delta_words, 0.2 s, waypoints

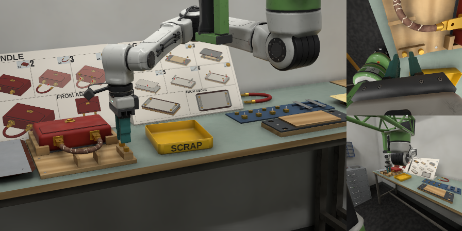R -159 500 1498, 0 100 0, -34 0 94, 26. Base. Camera 563, -1 28 96, 100 4 0

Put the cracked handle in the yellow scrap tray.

R left 32 up 7 near 9 ccw 1 B500500500
